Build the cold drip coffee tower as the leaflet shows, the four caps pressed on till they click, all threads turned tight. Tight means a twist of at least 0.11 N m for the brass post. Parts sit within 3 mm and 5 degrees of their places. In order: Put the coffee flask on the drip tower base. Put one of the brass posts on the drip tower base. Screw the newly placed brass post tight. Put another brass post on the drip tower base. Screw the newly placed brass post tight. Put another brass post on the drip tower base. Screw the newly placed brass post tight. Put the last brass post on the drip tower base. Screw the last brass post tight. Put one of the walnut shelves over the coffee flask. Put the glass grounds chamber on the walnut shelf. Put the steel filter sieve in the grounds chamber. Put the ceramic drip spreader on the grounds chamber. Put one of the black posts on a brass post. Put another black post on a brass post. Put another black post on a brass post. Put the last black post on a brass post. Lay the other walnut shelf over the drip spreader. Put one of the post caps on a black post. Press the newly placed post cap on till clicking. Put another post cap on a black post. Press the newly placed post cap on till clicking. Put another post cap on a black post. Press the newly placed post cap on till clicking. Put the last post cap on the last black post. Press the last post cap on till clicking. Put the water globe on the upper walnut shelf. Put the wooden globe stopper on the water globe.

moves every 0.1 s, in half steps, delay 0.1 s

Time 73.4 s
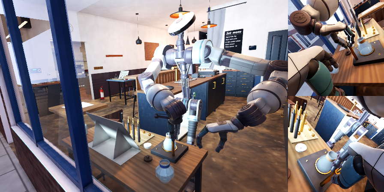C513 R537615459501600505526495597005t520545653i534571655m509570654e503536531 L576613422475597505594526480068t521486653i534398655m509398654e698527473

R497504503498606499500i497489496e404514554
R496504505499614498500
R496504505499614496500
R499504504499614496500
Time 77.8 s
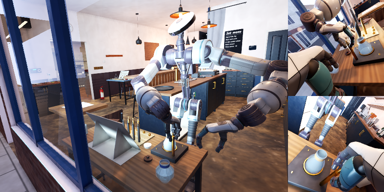C513 R537615460505600503558495581021t521537653i534578655m509579655e497539535 L576613422475597505595526480068t521486653i534398655m509398654e698527473

R502494499503444505500t500505500i500495500m500495500
Rt500505500i500495500m500494500
Rt500505500i500494500m500494500
Rt501500500i500494500m500494500
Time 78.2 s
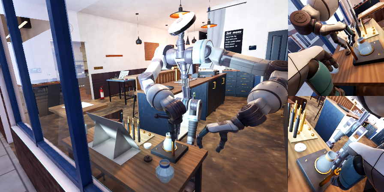C513 R537615460502600505526495596012t521541653i534574655m509574655e503536531 L577613423474597505594526480068t521486653i534398655m509398654e698527473

R500500500t501499500i500499500m500494500
R500500500500500500500t501503499i499497499m500499499
Rt501512497i498495498m500497498
Rt502518495i498491497m499494496
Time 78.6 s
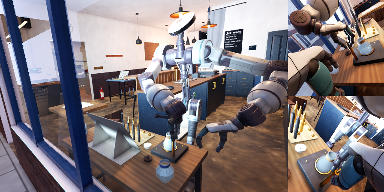C513 R537615460501600505526495596009t521541653i534572655m509570655e503536531 L576613423474597505594526480068t521486653i534398655m509398654e698527473

Rt502520493i498489496m499492495
R500500500500518500500t502519494
R499504502498564499500m500492497e451506526
R497504503498602499500e413514551
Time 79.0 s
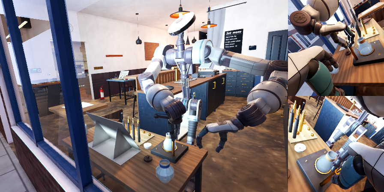C513 R537615459501600505531495595005t521544653i534571655m508568653e502537532 L576613422474597505594526480068t521486653i534398655m509398654e698527473

R497504503501614498500i497489496m500496499
R496504505499614496500
R498504506499614498500
R499504504499610498500
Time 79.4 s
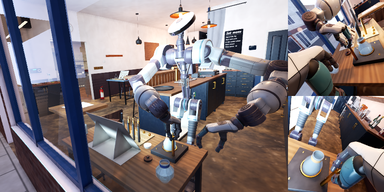C513 R536615460503600502594497534004t520544653i534571655m508567653e478545552 L576613423475597505595526480068t521486653i534398655m509398654e698527473

R501504504497600497500
R501504504495590496500e433526591
R501504504497584497500
R503504503497576497500e472538571
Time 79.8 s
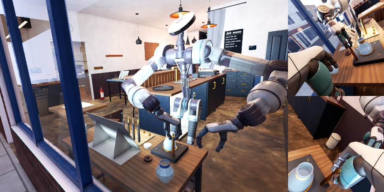C513 R536615460503600500595497470004t520544653i534571655m508567653e466550567 L576613423474597505594526480068t521486653i534398655m509398654e698527473

R503504503497572497500e488550565
R503504503497570497500
R504504501498570499500
R504504501498570501500
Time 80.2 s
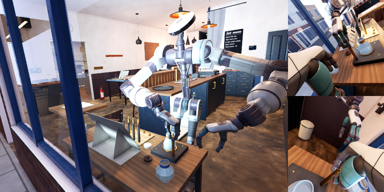C513 R536615460503600497565496424004t520544653i534571655m508567653e462557579 L576613423474597505594526480068t521486653i534398655m509398654e698527473

R504504501498572501500
R504504501498580501500
R504504499499590502500
R504504499499584502500
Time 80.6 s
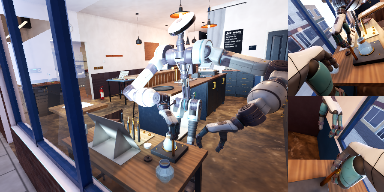C513 R536615461502600496515496401004t520544653i534571655m508567653e469569585 L576613423474597505594526480068t521486653i534398655m509398654e698527473

R504502499497550503500
hold
hold
R501502498499500502500
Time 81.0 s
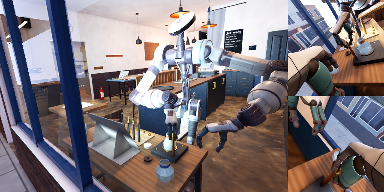C513 R537615461500600495476495403004t520544653i534571655m508567653e479579585 L576612423474597505594526480068t521486653i534398655m509398654e698527473

Rt502512496i498492497m500498499
Rt500503499i500498499m500499500
Rt500499500i500501500m500501500
hold
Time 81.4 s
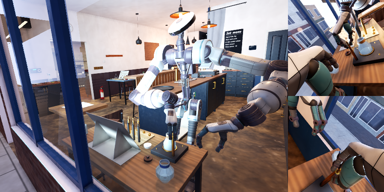C513 R537615461499600495476495403005t520543653i534571655m508567653e479579585 L576612423474597505594526480068t521486653i534398655m509398654e698527473

Rt500499500i500501500m500502500
R502502499i500501500
Rt500497500i500504500m500506501
Rt501494500i500508500m500512501
Rt502494500i499506500m501513501
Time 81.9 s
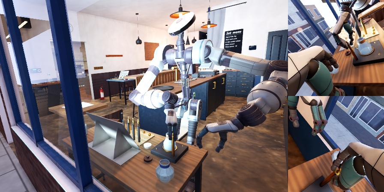C513 R537615460499600495476495403012t519540653i534575655m508571653e479579585 L576613423475597505594526480068t521486653i534398655m509398654e698527473

Rt502497500i499503500m501507501
Rt501501500m501501501
Ri500499500m500498500
R500500500500488500500
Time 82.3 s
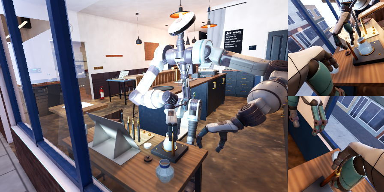C513 R537615460499600495476495403022t521536653i533579655m509580655e480579584 L576613423474597505594526480068t521486653i534398655m509398654e698527473

R500500500502448501500
R496496499502414501500e420428503
R492494500501410498500
R494498500501420496500
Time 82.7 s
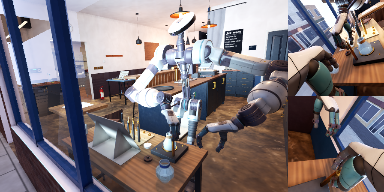C513 R537615460499600496519496402021t521537653i534578655m509579654e471571585 L576612423474597505594526480068t521486653i534398655m509398654e698527473

R498500499501426496500
R499496496501428496500
R497496495501428496500
R497500497501430496500
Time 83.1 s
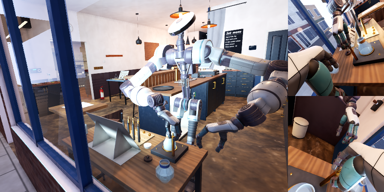C513 R537615460502600496569496427020t521537653i534578655m509579654e462557580 L576613423475597505594526480068t521486653i534398655m509398654e698527473

R496500499502428499500
R499500498502422499500
R501498496502418499500
R501500496502410499500
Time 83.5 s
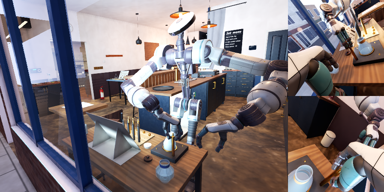C513 R536615460504600498597495475020t521537653i534578655m509579654e466552569 L576612423475597505595526480068t521486653i534398655m509398654e698527473

R501500496502396501500
R503500497503388503500e594450385
R505498497503384503500
R503498497503382503500
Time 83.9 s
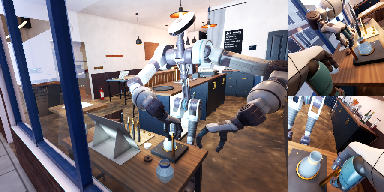C513 R536615460505600501586495551020t521537653i534578655m509579654e481546549 L576613423475597505595526480068t521486653i534398655m509398654e698527473

R505498497503380505500e607446415
R504496499503402505500t500503500i500496500m500497500
R500496500503450505500t500505500i500494500m500495500
R498498499t500505500i500494500
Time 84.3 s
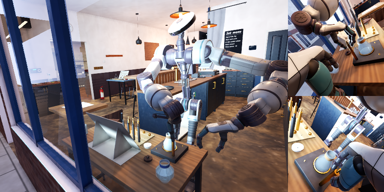C513 R537615460503600504528495596017t521539653i534576655m509577654e501536532 L577613422474597505594526480068t521486653i534398655m509398654e698527473

Rt500505500i500494500m500495500
Rt500499500i500498499m500495500
Rt500499500m500495500
Rt501506498i499496498m500499499
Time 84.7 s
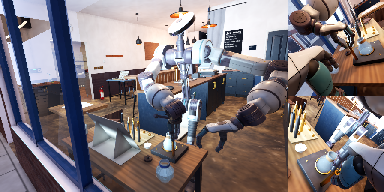C513 R537615460501600505526495596010t521541654i534572655m509572655e502535531 L576613423475597505595526480068t521486653i534398655m509398654e698527473

Rt502517495i498490498m499495497
R500500500t502523492i498487496m499491495
Rt502521493
R500502500500522500500
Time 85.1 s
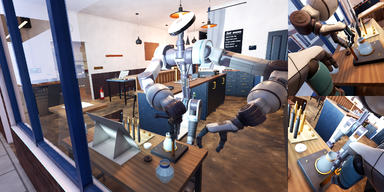C513 R537615460501600505526495596005t521544653i534570655m508569653e502535531 L576613423475597505594526480068t521486653i534398655m509398654e698527473

R499506502498566499500t503521493i497488496m500494497e454522533
R497508503498602499500t504523492i496487495m500494497
R497508503499616498500t504526490m500492496e395538579
R497508503499616496500t504528488i496485494m499491495e386540595
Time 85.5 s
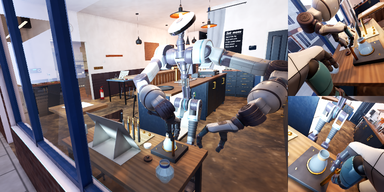C513 R536615460502600503572497569003t520545653i534570655m509568652e494539537 L576612423474597505594526480068t521486653i534398655m509398654e698527473

R499508504499614498500e391544607
R501508504499610498500t506528489m499489495e405544611
R501506502497598497500t509528489e423534599
R504504501497588497500
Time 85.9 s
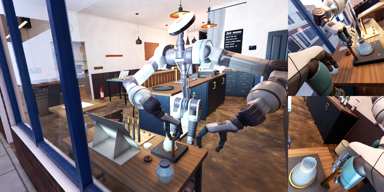C513 R536615460503600500599497485001t513547651i534566654m508570653e468548563 L576612423474597505594526480068t521486653i534398655m509398654e698527473

R504504501497582497500t514527490i497490496m500487494
R504504499497578497500e469528568
R506504500497574497500t517527490m500486493e500566568
R504504499498574499500e523592567
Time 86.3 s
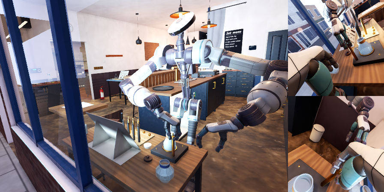C513 R537615461503600498579496439000t510547651i534563653m509572654e462551573 L576612423474597505594526480068t521486653i534398655m509398654e698527473

R503504497498576499500t521527490i498495498m499484492
R503504497498578501500t523526490i498497498m498482491
R501502496498568501500t526525490i499499499m498481491
R500500494498540501500
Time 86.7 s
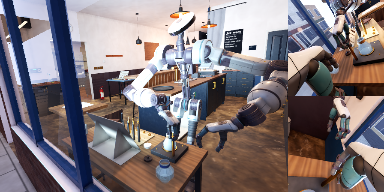C513 R537616461502600496535496407000t506551649i532558651m509573653e467567584 L576612423474597505594526480068t521486653i534398655m509398654e698527473

Rt529524491i500501500m498480490
R499500496499504502500t518522493i499498499m497486494
hold
Rt516520494i499499500m498487495
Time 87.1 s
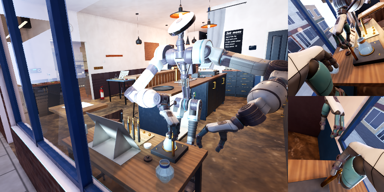C513 R538616461502600495525495403000t504552648i532557650m509573654e470571586 L576612423474597505594526480068t521486653i534398655m509398654e698527473

Rt517507499i501508502m500495497
Rt514489504i502515503m501506500
Rt512479505i503527505m500513501
Rt513478504i502527504m500513501
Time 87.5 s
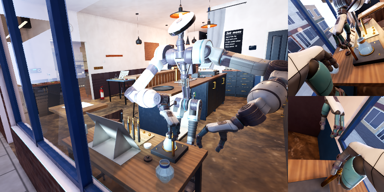C513 R538616461501600495525495403004t510545651i533563651m509576653e470571586 L576612423474597505594526480068t521486653i534398655m509398654e698527473

Rt511484501i500520502
Rt506495500i499507500m500502500
R499500502t503500500i500501500
Rt499502500
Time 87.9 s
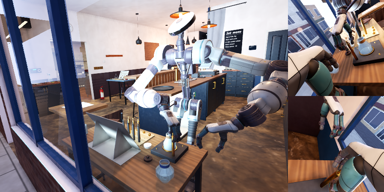C513 R537616460501600495524495403038t522528653i534588654m509587654e470571586 L576613422474597505594526480068t521486653i534398655m509398654e698527473

hold
hold
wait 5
R500492500
R500466500
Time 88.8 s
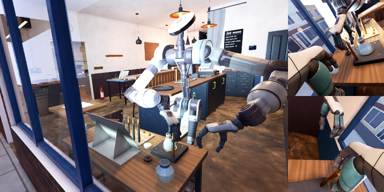C513 R537616460501600495524495403037t522529653i534587654m509586654e470571586 L576613423475597505594526480068t521486653i534398655m509398654e698527473

R497440503
R490420514
R479416530
R463428550502502501500
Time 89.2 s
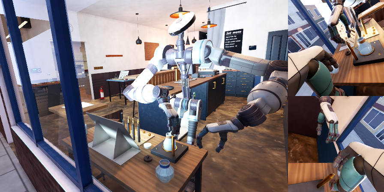C513 R536602462501600495524495403036t522529653i534587654m509586654e467568585 L576613422474597505594526480068t521486653i534398655m509398654e698527473

R450448569502504499500
R440466581501504498500
R437476584e449478587
R437484584502502501500e452474590
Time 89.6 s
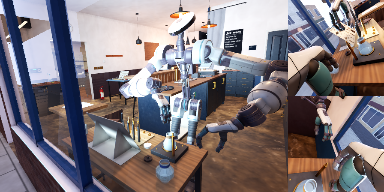C513 R525591478501600495522494403036t522529653i534587654m509586654e457563597 L576613423474597505594526480068t521486653i534398655m509398654e698527473

R437488584502504501500e457476596
R439498587502504499500e463478602
R439506587502504499500e468476607
R437512586
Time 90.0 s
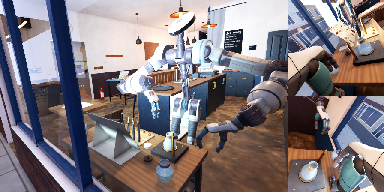C513 R511589496501600495519495402036t521529653i534587654m509586654e448558619 L576613423474597505594526480068t521486653i534398655m509398654e698527473

R437522586502502501500
R438530582502504501500
R441534579
R443538580500502500500
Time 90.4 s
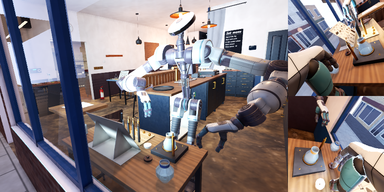C513 R498594515501600495517495402036t521529653i534587654m509586654e444552643 L576613423474597505594526480068t521486653i534398655m509398654e698527473

R443540578500504500500
R444540576
R450536567
R461528551502502501500e499460556
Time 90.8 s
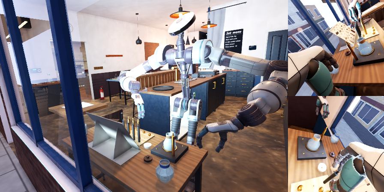C513 R485604533501600495515495401036t521529653i534587654m509586654e444542670 L576612423474597505594526480068t521486653i534398655m509398654e698527473

R474518532
R487508515
hold
hold
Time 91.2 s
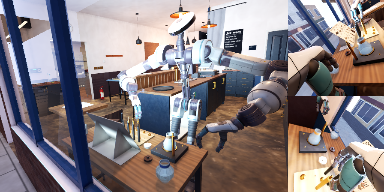C513 R481606538500600495514495401036t521529653i534586654m509586654e444538675 L576613423474597505594526480068t521486653i534398655m509398654e698527473

R502520499
R502538499t500501500m500498500
R502546501t500504500i500496500m500495500
R500544500
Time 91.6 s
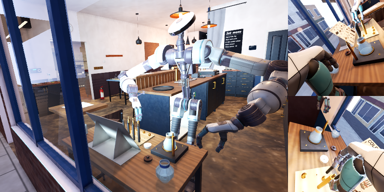C513 R482611538500600496514496401035t522530653i534586654m509585654e445540674 L576613423475597505595526480068t521486653i534398655m509398654e698527473

R500542500t500504500i500496500
R500534500t500502500i499500500
R500520500t500507499i499498500m500496499
Rt500501500i500499500m500499500
